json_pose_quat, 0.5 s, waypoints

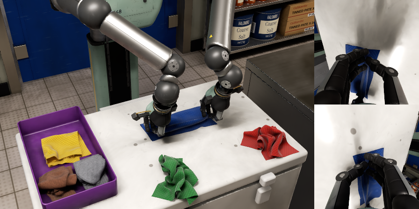R 545 -89 890, -40 0 -92, -92 1 40, 0, tips 0 -6 143, 23 3 144, 0 11 147, -23 4 145. L 561 129 892, -39 2 -92, 92 -1 -39, 0, tips 0 6 143, 23 -5 144, 0 -11 147, -23 -5 144. Base. Camera 1491 -527 1780, -72 34 -60, 43 90 0
{"right": {"position": [0.545, -0.089, 0.890], "rotation": [0.142, 0.690, -0.695, -0.144], "gripper": 0.000, "thumb": [0.000, -0.006, 0.143], "index": [0.023, 0.003, 0.144], "middle": [0.000, 0.011, 0.147], "ring": [-0.023, 0.004, 0.145]}, "left": {"position": [0.561, 0.129, 0.892], "rotation": [0.145, -0.698, -0.688, 0.135], "gripper": 0.000, "thumb": [0.000, 0.006, 0.143], "index": [0.023, -0.005, 0.144], "middle": [0.000, -0.011, 0.147], "ring": [-0.023, -0.005, 0.144]}, "base": [0.000, 0.000, 0.000]}

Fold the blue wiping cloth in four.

{"right": {"position": [0.547, -0.088, 0.884], "rotation": [0.143, 0.689, -0.695, -0.145], "thumb": [0.000, 0.000, 0.141], "middle": [0.000, 0.003, 0.144]}, "left": {"position": [0.563, 0.129, 0.886], "rotation": [0.146, -0.698, -0.688, 0.135], "thumb": [0.000, 0.000, 0.140], "index": [0.023, -0.004, 0.144], "middle": [0.000, -0.004, 0.144], "ring": [-0.023, -0.004, 0.144]}, "base": [-0.001, 0.000, 0.000]}
